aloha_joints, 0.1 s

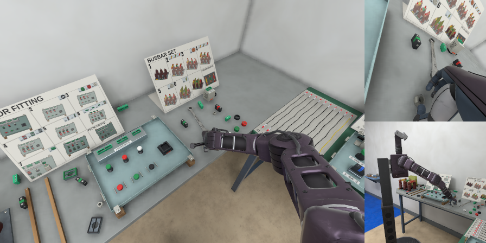R joints 58 31 -102 64 26 -38 85, 573 -186 14, 0 0 -100, 99 -15 0, 18, tips 13 18 91, 14 60 92, 6 37 62, -9 34 55, -18 33 49. Torso joints 817. Base. Head -9 49. Camera 129 -14 716, 65 -10 -75, -15 -99 0
[1.012, 0.541, -1.782, 1.117, 0.459, -0.662, 1.485, 0.22, 0.013, 0.018, 0.091, 0.014, 0.060, 0.092, 0.006, 0.037, 0.062, -0.009, 0.034, 0.055, -0.018, 0.033, 0.049, 0.817, 0.000, 0.000, 0.000, -0.151, 0.852]

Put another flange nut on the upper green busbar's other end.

[0.986, 0.516, -1.775, 1.063, 0.443, -0.633, 1.489, 0.21, 0.014, 0.018, 0.091, 0.013, 0.060, 0.092, 0.006, 0.037, 0.062, -0.009, 0.034, 0.054, -0.018, 0.033, 0.049, 0.817, 0.000, 0.000, 0.000, -0.151, 0.852]
